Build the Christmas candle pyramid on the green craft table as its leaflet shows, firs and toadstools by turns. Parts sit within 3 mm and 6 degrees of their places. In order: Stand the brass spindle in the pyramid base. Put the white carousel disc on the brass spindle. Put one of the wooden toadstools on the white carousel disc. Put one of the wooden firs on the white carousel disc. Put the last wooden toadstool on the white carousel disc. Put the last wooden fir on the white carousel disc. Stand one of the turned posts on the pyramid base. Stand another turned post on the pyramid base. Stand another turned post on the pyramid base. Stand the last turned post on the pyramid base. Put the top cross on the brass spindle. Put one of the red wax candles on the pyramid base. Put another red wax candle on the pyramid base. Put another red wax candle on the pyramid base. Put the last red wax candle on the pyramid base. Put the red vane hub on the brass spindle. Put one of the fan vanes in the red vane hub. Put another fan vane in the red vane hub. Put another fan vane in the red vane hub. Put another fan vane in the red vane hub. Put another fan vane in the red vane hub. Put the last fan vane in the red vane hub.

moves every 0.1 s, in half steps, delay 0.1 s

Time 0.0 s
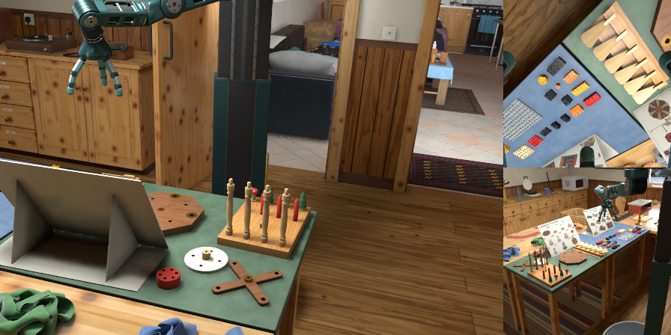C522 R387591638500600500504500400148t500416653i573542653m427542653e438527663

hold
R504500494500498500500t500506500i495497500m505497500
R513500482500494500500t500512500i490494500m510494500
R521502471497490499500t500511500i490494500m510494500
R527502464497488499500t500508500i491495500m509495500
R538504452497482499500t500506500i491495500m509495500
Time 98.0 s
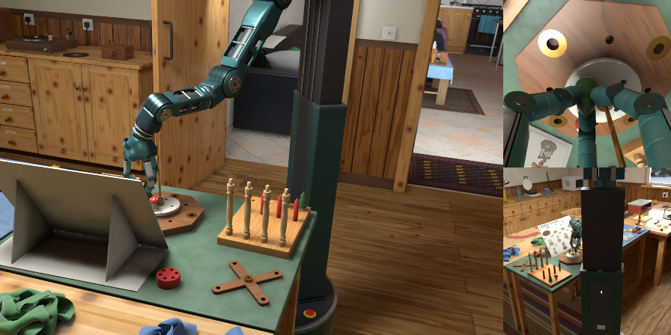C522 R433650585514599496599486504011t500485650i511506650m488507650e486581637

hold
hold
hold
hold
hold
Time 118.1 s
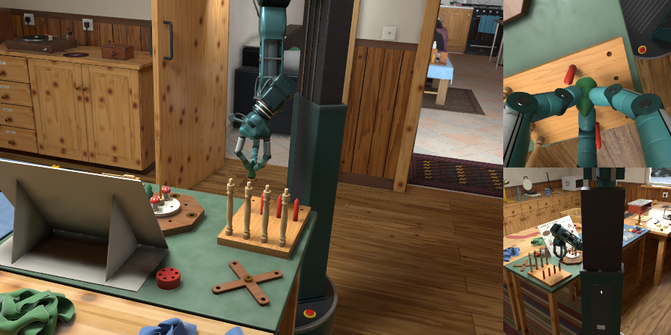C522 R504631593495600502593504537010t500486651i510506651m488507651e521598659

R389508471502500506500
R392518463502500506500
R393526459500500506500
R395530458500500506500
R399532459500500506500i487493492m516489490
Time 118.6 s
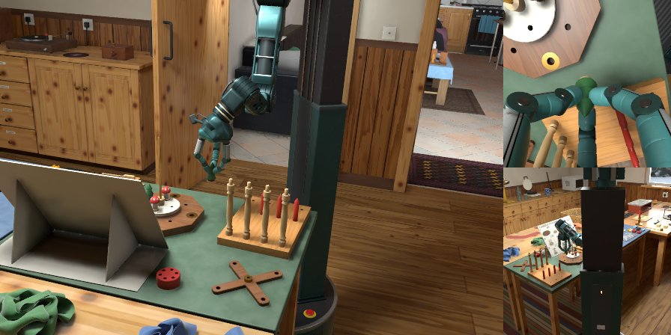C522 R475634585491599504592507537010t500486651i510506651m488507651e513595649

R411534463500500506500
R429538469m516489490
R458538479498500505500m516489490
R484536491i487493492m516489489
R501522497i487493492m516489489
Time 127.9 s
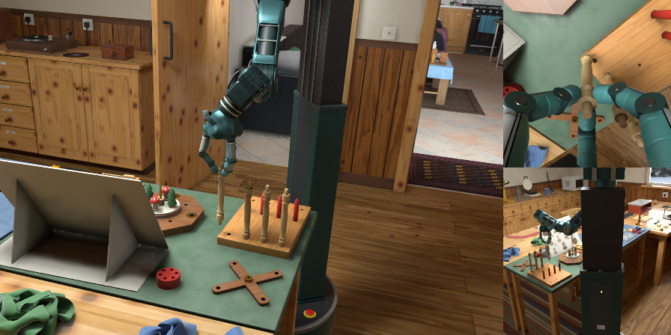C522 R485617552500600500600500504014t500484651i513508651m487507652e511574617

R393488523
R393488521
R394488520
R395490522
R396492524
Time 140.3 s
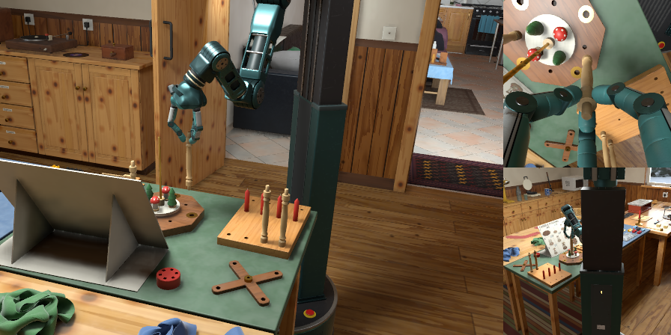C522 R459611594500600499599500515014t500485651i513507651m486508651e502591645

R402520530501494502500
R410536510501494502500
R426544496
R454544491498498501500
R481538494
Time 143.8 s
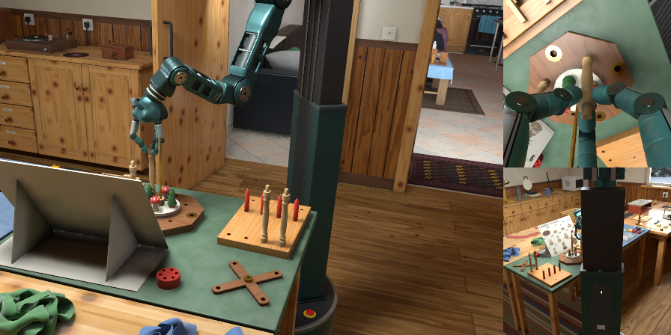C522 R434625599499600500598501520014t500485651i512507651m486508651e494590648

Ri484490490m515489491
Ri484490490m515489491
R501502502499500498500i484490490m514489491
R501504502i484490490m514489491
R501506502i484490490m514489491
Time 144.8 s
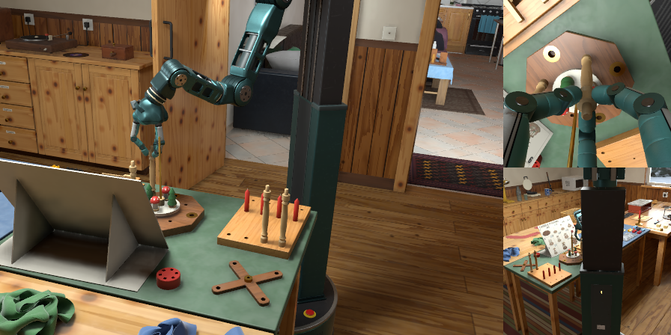C522 R435627599500600500598500520014t500485651i512507651m486508651e495591649

R500508500i484490490m514489491
Ri484490490m514489491
Ri484490490m514488491
Ri484490490m514488491
Rt500511495i486491492m512490493
Rt500505498i494496497m505496497
Rt500499500i501500500m499500500
hold
Rt500498500i501501500m499501500
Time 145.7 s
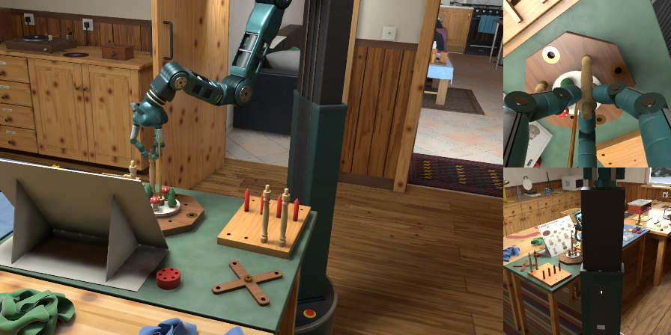C522 R435628599500600500598500520019t500483652i514508652m483510652e495591649

Rt500498500i502501500m498501500
Rt500496500i504502500m496502500
Rt500495500i506503500m496502500
hold
Rt500497501
hold
R500498500m499500501
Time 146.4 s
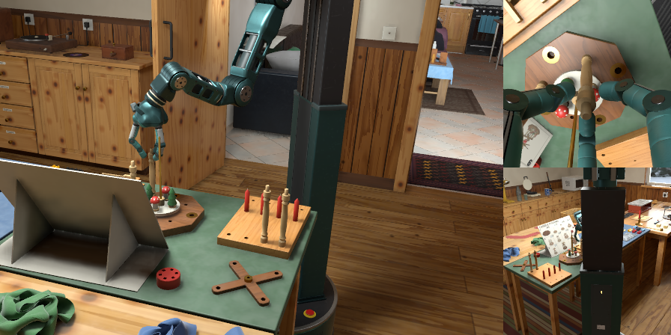C522 R435628599500600500598500520031t500476652i520512652m479512652e495591649

Rt500499500
R500498500
hold
Ri501500501
hold
R500498500t500499500i501501500m499500499
R500484500m499500500
R500464500
R504452499
R508452499
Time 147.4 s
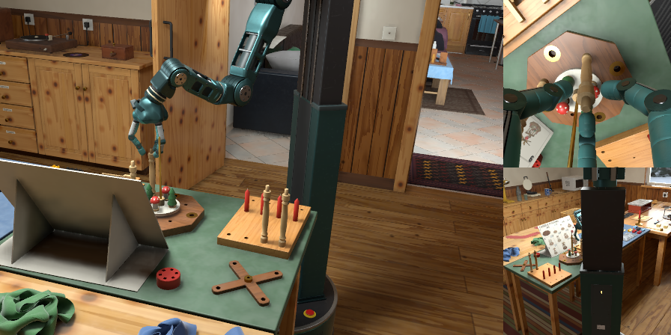C522 R435623599500600499598500520034t500475652i522512652m478513653e494590648

R530458493
R555464488502502499500
R581470478
R599476467502502499500
R604482459
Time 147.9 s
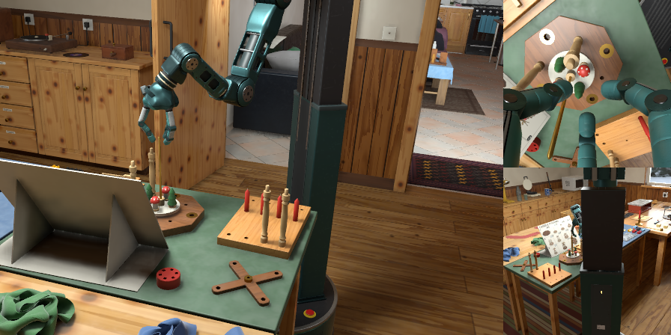C522 R448614596500600500598500519034t500475652i522513652m478513653e499591645

R601488451499502498500
R598492442
R593496435
R592498432
R591502430
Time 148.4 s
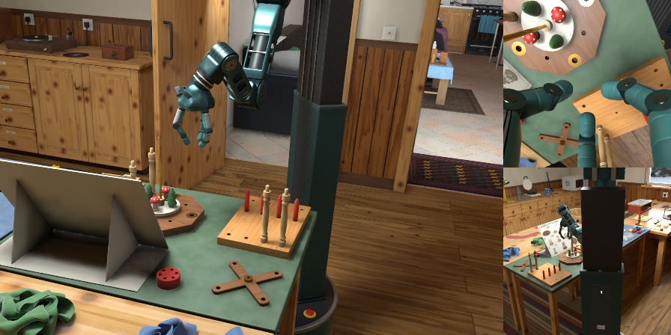C522 R474611581500600500598500518034t500475652i522513652m478513653e509589636

R589502429502498499500
R588504427
R586504427499498498500
R586506427
R585506425497498499500
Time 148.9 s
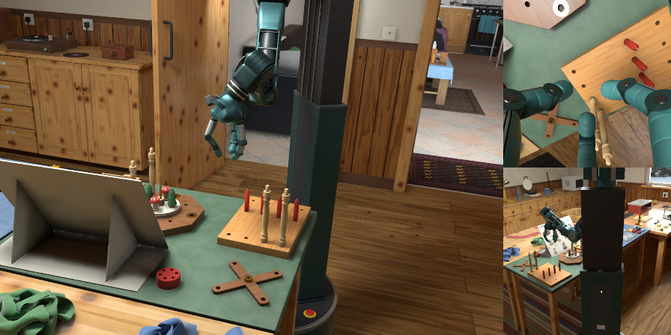C522 R497612562500600501598500519034t500475652i522513652m478513653e519581624

R587506425
R581510431500498500500
R569516440
R547524459
R524528478
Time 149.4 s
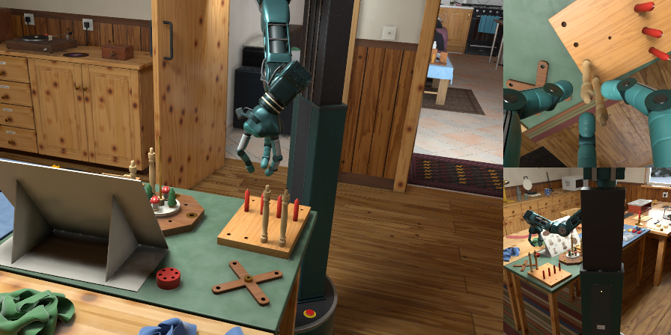C522 R517615545500600501598500521034t500475652i522513652m478513653e529569612

R508522493
hold
hold
R500520500
R499542498497500499500
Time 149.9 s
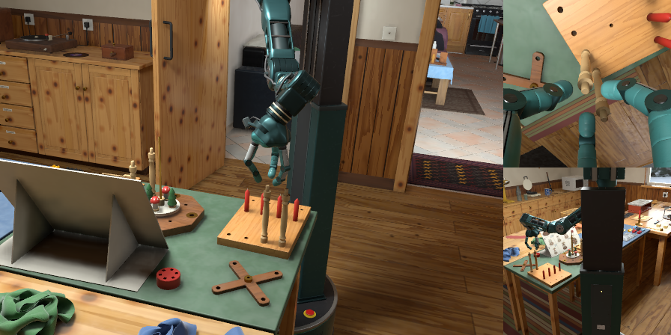C522 R519619543500600500598500521034t500475652i522513652m478513653e529568611

R497550499
R497542499498500501500
R498524501
hold
hold
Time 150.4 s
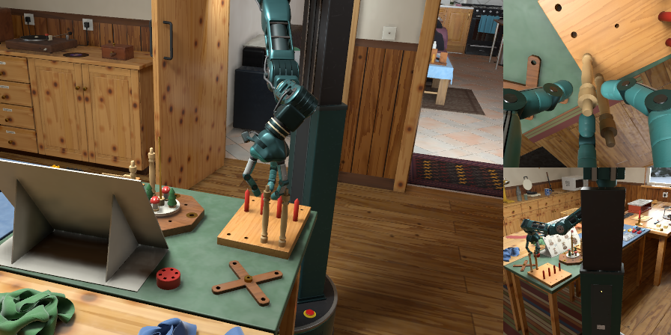C522 R519629542500600499598500521034t500475652i522513652m478513653e529569612

hold
Rt500503500i498499500m503498500
Rt500508500i493496500m505497500
Rt500505500i492495500
Rt500505500i496498500m505497500
Rt500501500m502499499
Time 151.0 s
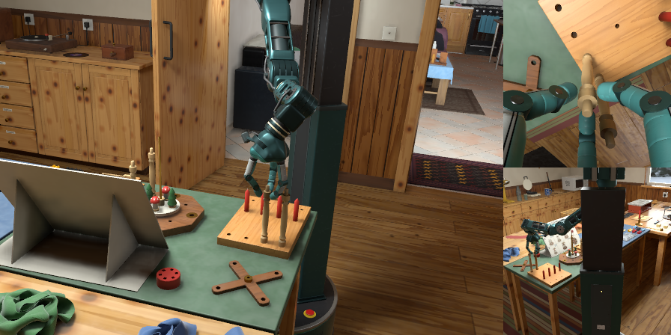C522 R519629542500600499598500521022t500481652i515509652m482510653e529569612

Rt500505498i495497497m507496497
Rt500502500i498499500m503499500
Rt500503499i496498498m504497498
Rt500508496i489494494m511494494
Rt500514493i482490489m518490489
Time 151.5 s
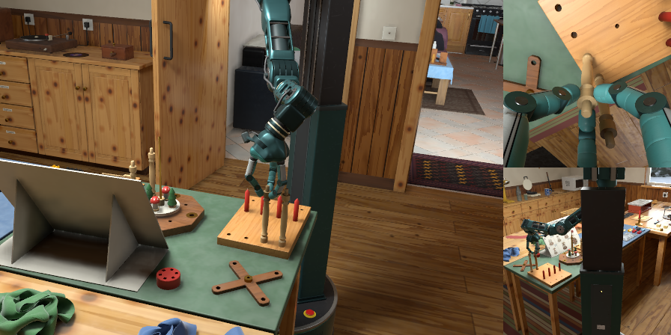C522 R519629542500600499598500521016t500484652i514508652m486508652e529569612

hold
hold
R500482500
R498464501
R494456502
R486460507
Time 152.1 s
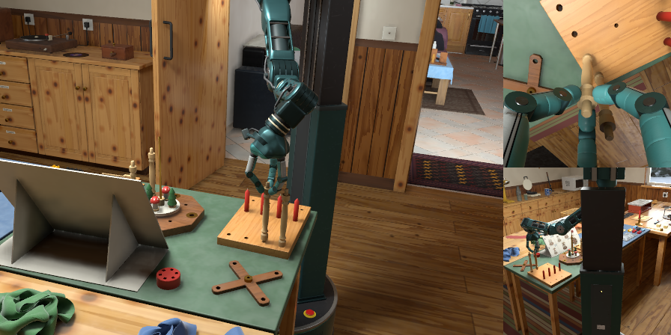C522 R519624542500600499598500521014t500484652i513508651m488507651e529569612

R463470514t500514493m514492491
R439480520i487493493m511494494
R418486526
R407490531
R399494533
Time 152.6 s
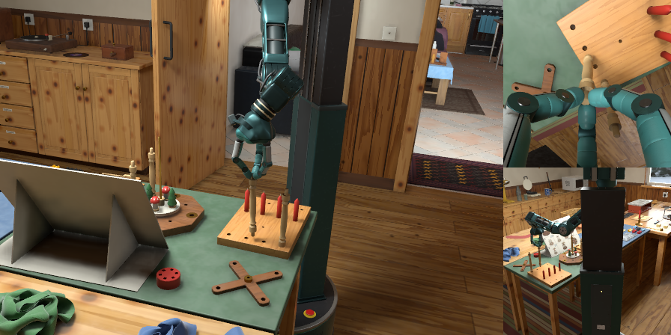C522 R505618547500600499598500521005t500488650i509505650m492504649e520574617

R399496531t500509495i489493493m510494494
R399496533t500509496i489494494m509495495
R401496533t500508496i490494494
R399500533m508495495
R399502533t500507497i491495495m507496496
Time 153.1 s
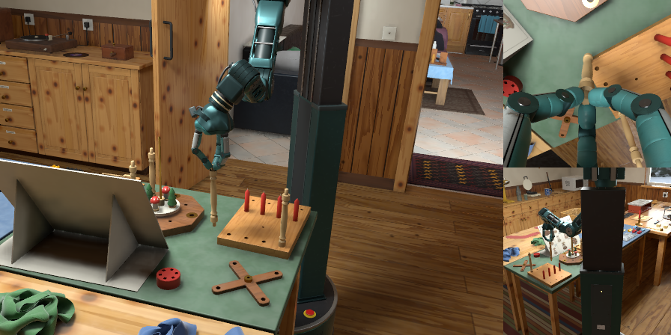C522 R478617556501600499598500521005t500487650i509505650m492505649e508578622

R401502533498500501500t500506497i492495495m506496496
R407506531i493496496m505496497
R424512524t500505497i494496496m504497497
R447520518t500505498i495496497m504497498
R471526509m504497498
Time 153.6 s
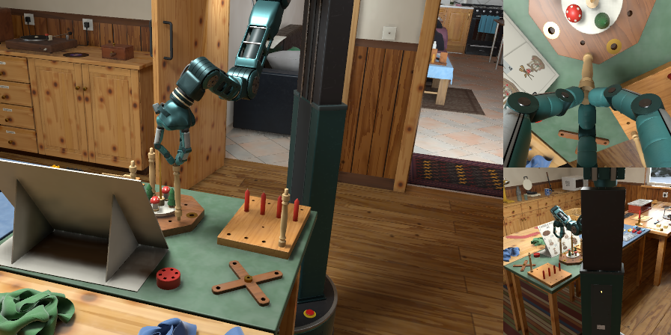C522 R455619564501600499598500521006t500487651i509505650m492505649e498579626

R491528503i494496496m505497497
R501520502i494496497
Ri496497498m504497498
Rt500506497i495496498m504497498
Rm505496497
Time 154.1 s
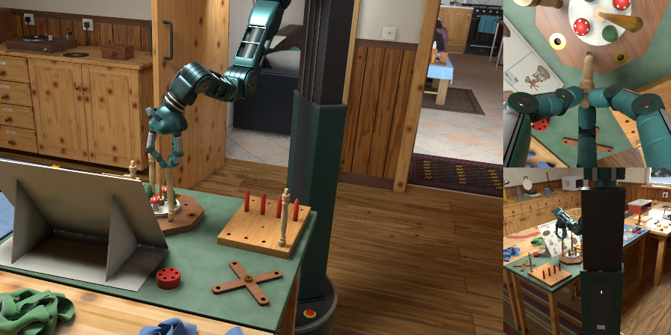C522 R453621564500600498598501521005t500487651i509505649m492505649e497579627

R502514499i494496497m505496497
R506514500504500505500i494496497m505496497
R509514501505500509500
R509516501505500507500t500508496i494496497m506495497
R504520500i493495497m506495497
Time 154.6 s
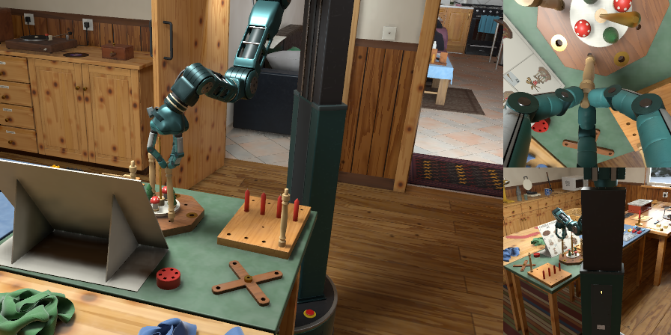C522 R453621564496600499598504521005t500487651i509505649m492505649e499579627

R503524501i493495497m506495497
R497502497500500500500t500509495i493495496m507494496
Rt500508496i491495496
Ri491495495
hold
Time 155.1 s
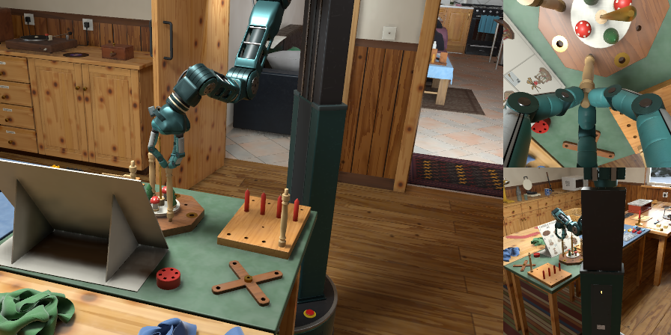C522 R453621564495600499598505521005t500487651i509505649m492505649e499579627

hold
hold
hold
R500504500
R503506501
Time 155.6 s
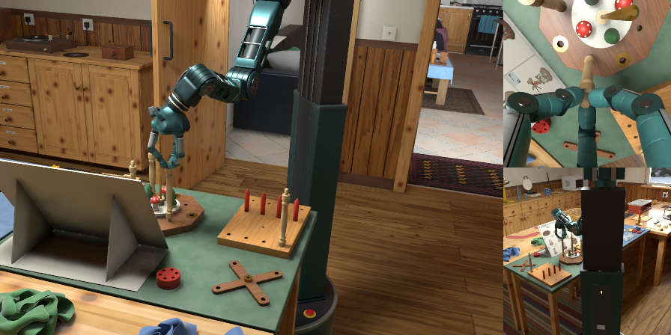C522 R453621564495600499598505521005t500487651i509505649m492505649e499579627

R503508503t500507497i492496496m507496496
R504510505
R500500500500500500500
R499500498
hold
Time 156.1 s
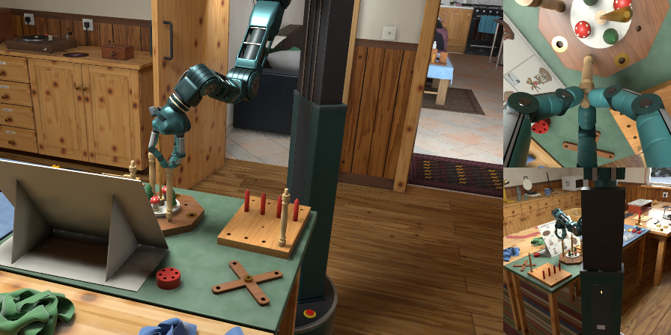C522 R453621564495600499598505521005t500487651i509505649m492505649e499580627

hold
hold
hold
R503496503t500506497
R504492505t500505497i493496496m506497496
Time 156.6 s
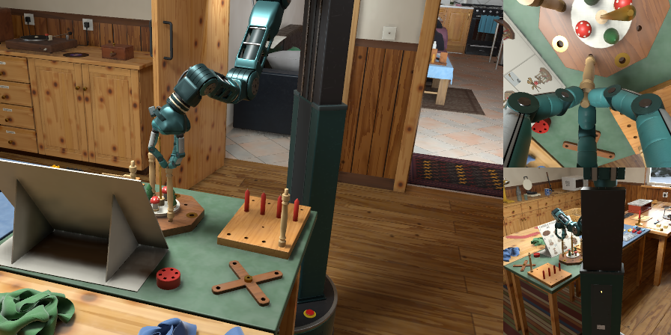C522 R453621564495600499598505521005t500487651i509505649m492505649e499580627

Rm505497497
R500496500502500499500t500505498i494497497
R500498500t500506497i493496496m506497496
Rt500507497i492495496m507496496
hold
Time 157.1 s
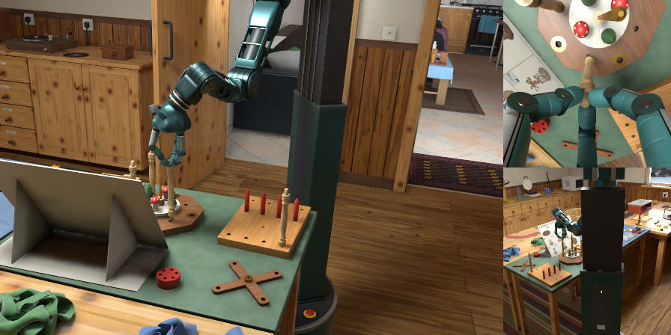C522 R454620565495600500598505521005t500487651i509505649m492505649e499580627

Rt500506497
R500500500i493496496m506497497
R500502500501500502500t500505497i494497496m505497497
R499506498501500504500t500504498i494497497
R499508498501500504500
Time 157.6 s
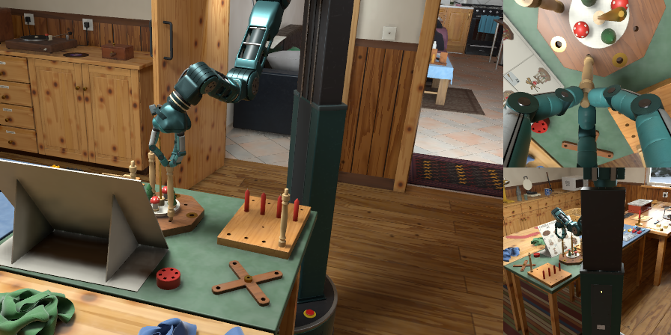C522 R454620565494600500598505521006t500487651i509505649m492505649e500580627

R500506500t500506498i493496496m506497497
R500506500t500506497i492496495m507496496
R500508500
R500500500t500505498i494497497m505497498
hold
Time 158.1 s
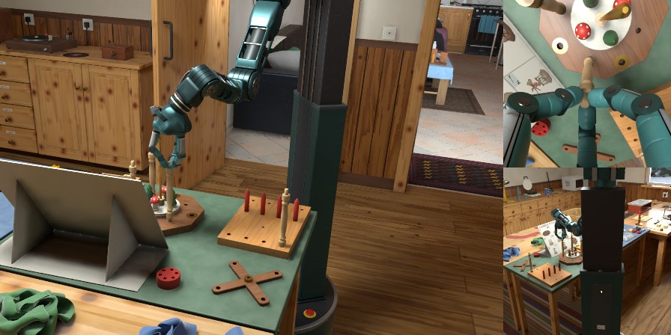C522 R454621564493600501598507521005t500487651i509505649m492505649e500580627

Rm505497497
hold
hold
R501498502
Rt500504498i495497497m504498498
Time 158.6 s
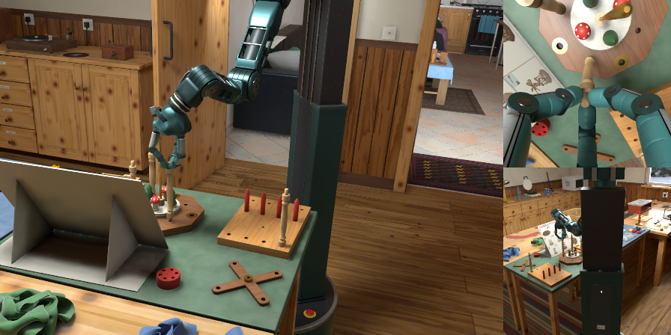C522 R454621564493600501598506521006t500486651i509505650m492505649e500580627

R501502502t500503498m503499498
R501504502t500502499i496498498m502499499
R500506500
R500508500t500504498i494497497m505497497
R500510500t500505498
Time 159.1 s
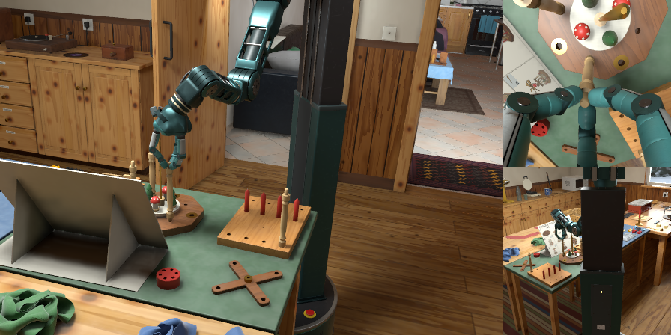C522 R454622565493600501598506521006t500486652i509505650m491505649e500580627

R501510502t500506498i494496497m506497497
R500510500
R500510500t500505498m505497498
R500508500t500503499i496498498m503498499
Rt500502499i498499499m501499500
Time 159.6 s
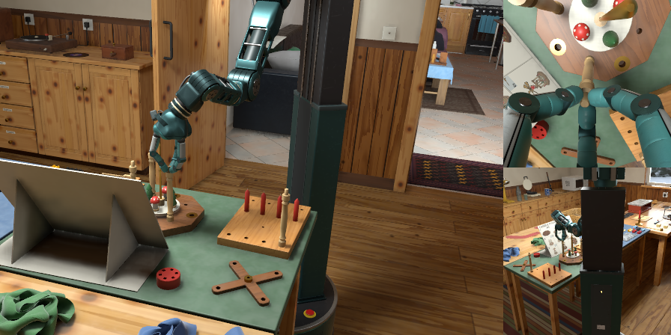C522 R454625565493600501598507521006t500486652i509505650m492505650e500581628

Rt500501500i499500500m499500500
Rt500500499i500500501m499501500
Rt500500499
Rt500501500
Rt500501500i500500499m501500500
Rt500499500i501501500m499500500
Rt500498500i502501500
Rt500497500i503502500m498501500
Rt500495500i505503500m494503501
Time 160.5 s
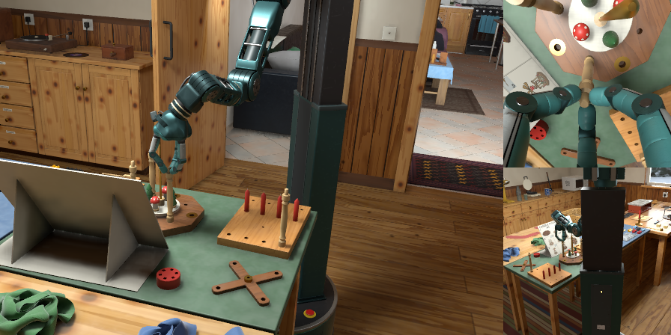C522 R454625565493600501598506521011t500483652i511506650m490506650e500581628

Rt500493500i508505501m489506502
Ri508504502m488507503
Rm493504502
Ri503502501m498501501
R500498500t500499500
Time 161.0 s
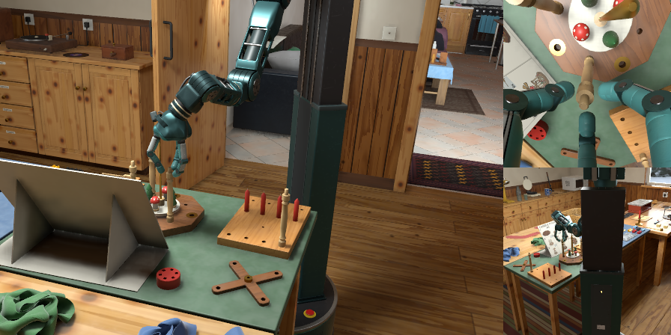C522 R454625565493600501598506521031t500476652i520511652m479512652e500581628

hold
hold
hold
hold
hold
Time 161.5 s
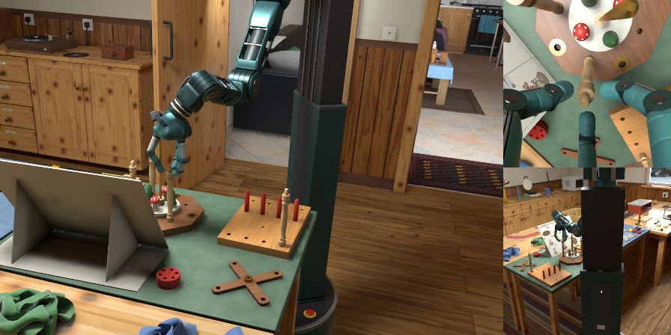C522 R454625565493600501598507521032t500476652i520512652m479512652e500581628

R500478500t500499500i502501500m499501500
R500456500
R504448499
R512456498500498500500
R536466489502496499500
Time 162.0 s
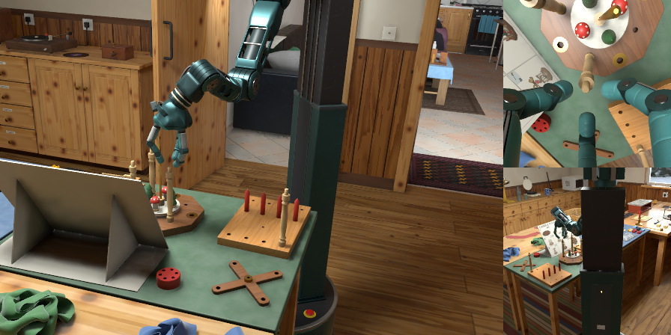C522 R455616564493600500597507522034t500475652i522513652m478513653e500579626

R561476480501492497500
R587486470501488497500
R603494466501486497500
R611498465501486497500
R613500464500486496500
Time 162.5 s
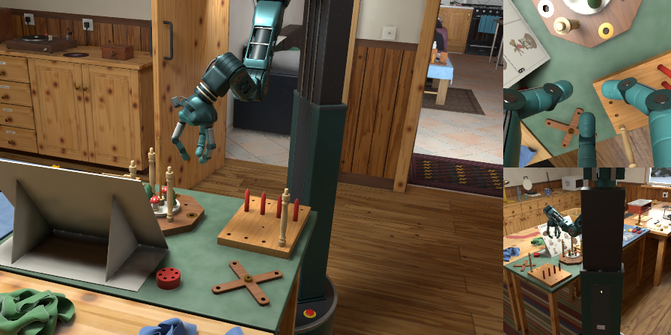C522 R477612557495600501595505531034t500475652i522513652m478513653e510579622

R612502463500486496500
R610502463500486496500
R610502463500486496500
R610504463499486496500
R610506463499486498500
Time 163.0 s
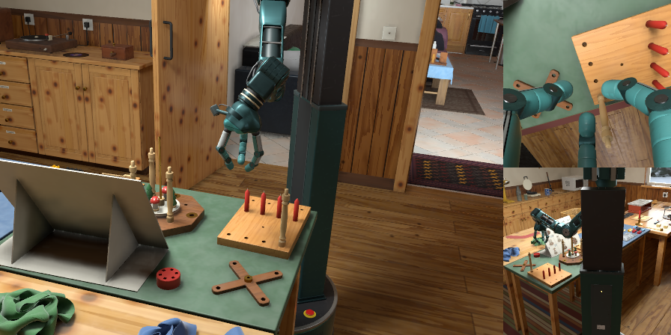C522 R506613547498600501590502543034t500475652i522513652m478513653e523575617

R609506466499486498500
R601510467499486496500
R586518472499488496500
R555524482499492496500
R527528492
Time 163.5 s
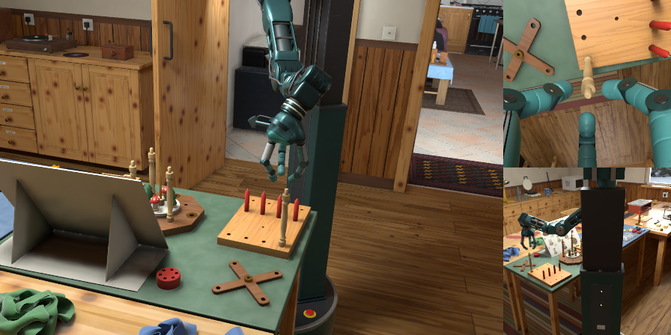C522 R530617539499600500585501553034t500475652i522513652m478513653e534569613

R507520497
hold
R498500501500500500500
hold
R498504501
